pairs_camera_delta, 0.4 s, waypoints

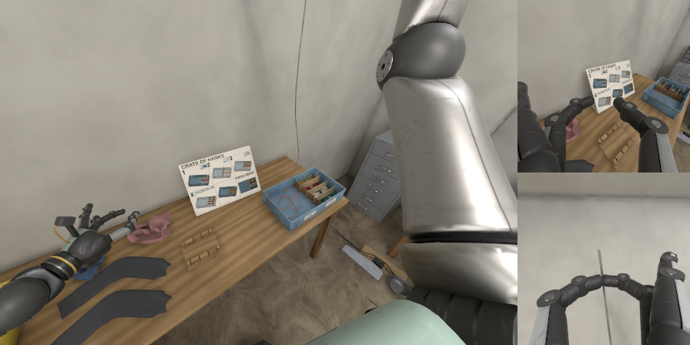R 110 -691 217, -36 -87 33, 91 -25 33, 0, tips 0 -10 129, 23 88 141, 0 4 131, -23 91 139. L -390 124 507, 17 -46 87, 99 11 -13, 28, tips 0 24 145, 23 -103 129, 0 -22 147, -23 -102 129. Base. Camera 818, 0 -77 -64

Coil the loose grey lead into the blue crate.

R: position x=+75 y=-29 z=+29 rotation rx=+0.3 ry=+4.9 rz=+4.2 thumb thumb_x=+0 thumb_y=+3 thumb_z=-2 index index_x=+0 index_y=+3 index_z=-2 middle middle_x=+0 middle_y=-5 middle_z=-3 ring ring_x=+0 ring_y=+0 ring_z=+0 | L: position x=+1 y=+0 z=-1 thumb thumb_x=+0 thumb_y=+0 thumb_z=+0 index index_x=+0 index_y=+0 index_z=+0 middle middle_x=+0 middle_y=+0 middle_z=+0 ring ring_x=+0 ring_y=+0 ring_z=+0 | base forward=+0 left=+0 turn_left=+0.0
